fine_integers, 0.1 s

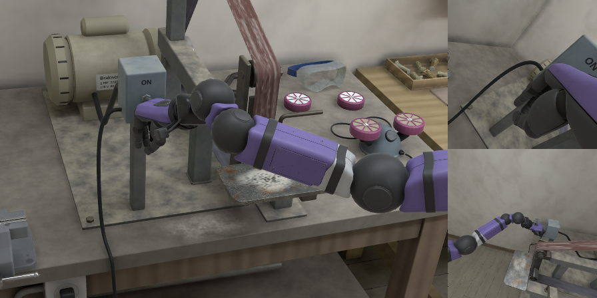R 608 -533 1034, 10 -24 -97, 41 -87 26, 3, tips 14 39 122, 22 60 122, 4 55 123, -13 57 120, -28 58 108. Base. Camera 908 670 1808, -31 -79 -53, -95 32 7
60835,-53264,103429,28112,6278,664,316,1390,3940,12152,2156,6027,12236,368,5486,12311,-1265,5666,12044,-2817,5834,10771,0,0,0

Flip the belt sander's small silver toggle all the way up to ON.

59454,-50560,103339,28047,6223,814,4511,1396,1304,12202,2160,8029,12345,369,8065,12360,-1261,8014,11980,-2904,8098,10668,-3,-1,0
